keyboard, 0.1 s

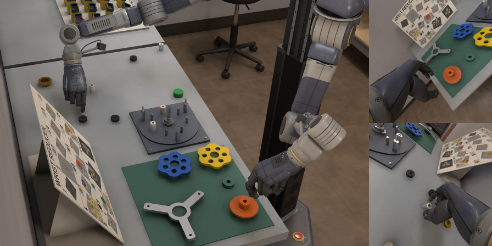R -306 1100 1453, 0 100 0, 23 0 -97, 19, tips 15 23 124, 15 71 126, 6 44 74, -10 41 66, -22 40 59. L 250 992 962, 0 100 0, 100 0 9, 41, tips 15 -19 124, 23 -75 125, 7 -75 126, -10 -40 66, -22 -39 60. Base. Camera 1125, 2 63 78, 100 -4 0

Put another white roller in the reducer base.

R> x5 thumb -1 5 0 index 0 -7 -1 L> x1
